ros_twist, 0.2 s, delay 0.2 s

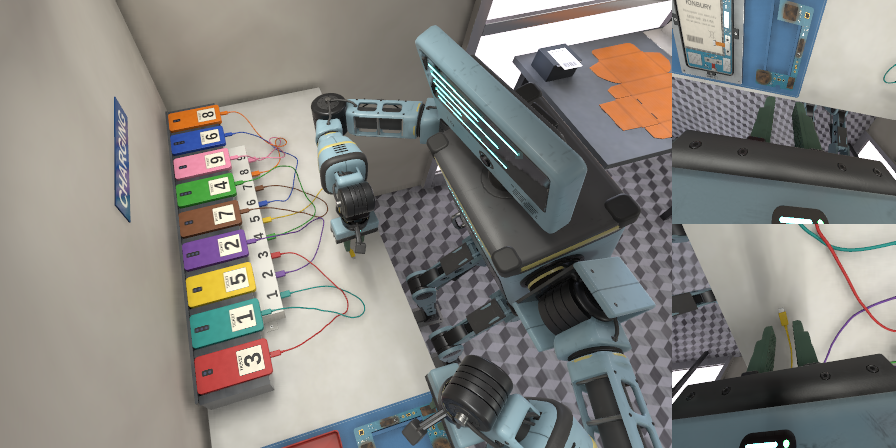R 378 -111 922, 0 1 -100, 100 6 0, 23. L 370 343 1092, 1 2 -100, -2 -100 -2, 23. Base. Camera 569 370 1857, -15 -51 -85, -96 29 0

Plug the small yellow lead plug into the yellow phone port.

right_twist: {linear: {x: -0.006, y: -0.034, z: -0.120}, angular: {x: 0.00, y: 0.00, z: 0.00}}
right_gripper: {position: 0.023}
left_twist: {linear: {x: 0.000, y: 0.000, z: 0.000}, angular: {x: 0.00, y: 0.00, z: 0.00}}
left_gripper: {position: 0.023}
cmd_vel: {linear: {x: 0.000, y: 0.000}, angular: {z: 0.00}}
